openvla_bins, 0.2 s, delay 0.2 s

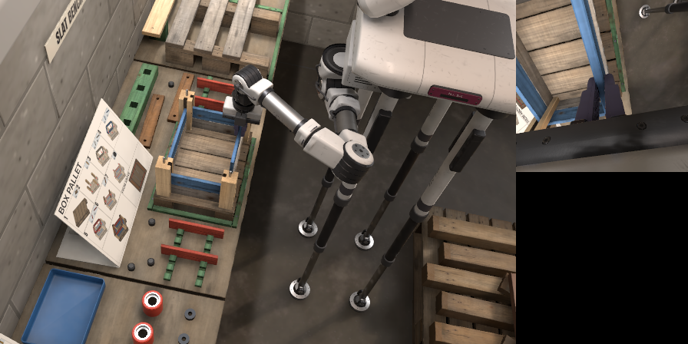R -55 -124 1710, -12 57 81, 98 20 0, 9. Base. Camera 1583, 12 -57 -81

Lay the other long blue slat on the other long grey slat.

125 144 151 128 128 128 0 128 128 128
